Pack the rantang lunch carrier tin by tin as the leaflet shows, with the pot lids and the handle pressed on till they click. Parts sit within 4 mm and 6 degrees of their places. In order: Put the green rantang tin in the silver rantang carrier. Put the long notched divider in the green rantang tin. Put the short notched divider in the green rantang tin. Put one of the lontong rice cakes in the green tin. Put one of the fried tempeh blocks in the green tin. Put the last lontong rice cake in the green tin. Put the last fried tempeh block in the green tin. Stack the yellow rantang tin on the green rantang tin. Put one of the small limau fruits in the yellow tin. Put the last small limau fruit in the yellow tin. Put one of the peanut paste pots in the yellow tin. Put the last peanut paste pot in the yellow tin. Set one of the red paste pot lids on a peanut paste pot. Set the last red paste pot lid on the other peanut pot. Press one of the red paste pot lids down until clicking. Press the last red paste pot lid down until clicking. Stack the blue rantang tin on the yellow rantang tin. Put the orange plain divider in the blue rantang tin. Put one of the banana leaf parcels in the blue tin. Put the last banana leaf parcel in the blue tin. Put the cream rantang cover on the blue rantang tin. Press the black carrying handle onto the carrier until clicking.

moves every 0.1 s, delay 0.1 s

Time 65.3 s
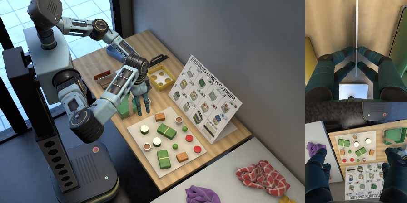C551 R477769473500600500459500591112t519434631i519566631m481566631r481434631e436724409 L478870572499600500417500444002t519509631i519490631m481492632r481509631e419775601

Lt500501500i500502500m500500499r500500499
Lt500491496i500513494m500516492r500485493
Lt500482489i500527483m500529481r500472482
Lt500475484i500534474m500537472r500463473
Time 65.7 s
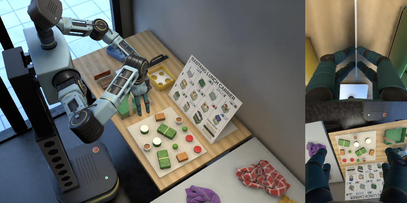C551 R477769473500600500459500591112t519434631i519566631m481566631r481434631e436724409 L478870572499600500417500444000t519507631i519493631m481494631r481508631e419775601

L499498500t500477485i500533475
L498491500t500478486
L498482500r500465474
L498472501
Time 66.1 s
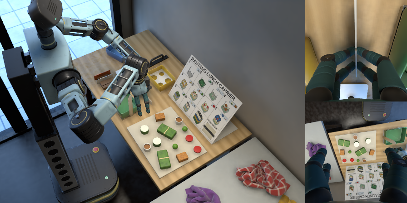C551 R477769473500600500459500591112t519434631i519566631m481566631r481434631e436724409 L478868571500600500417500444000t519506630i519494630m481494631r481507631e419773602

L497465500
L490465496
L481468491
L473473486
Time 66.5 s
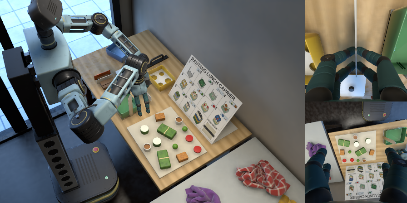C551 R477769473500600500459500591112t519434631i519566631m481566631r481434631e436724409 L476857571500600500417500445000t519506630i519494630m481494631r481507631e419766608

L469478484
L467484482
L466491481
L465495480e498494505
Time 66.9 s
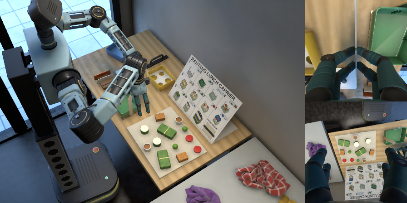C551 R477769473500600500459500591112t519434631i519566631m481566631r481434631e436724409 L467850565500600501417501445000t519506630i519494630m481494631r481507631e417761613

L464497479e499495503
L464498478e500496501
L465499479499500500500
L471502483498500499500
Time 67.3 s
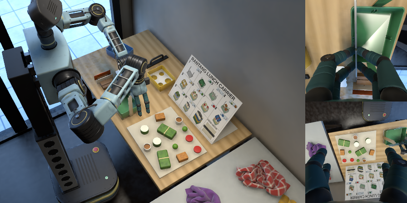C551 R477769473500600500459500591112t519434631i519566631m481566631r481434631e436724409 L455849558500600501417501444000t519506630i519494630m481494631r481507631e416760614

L478507488496500498500
L487510493495500498500
L493511497495500498500
L496507500496500498500
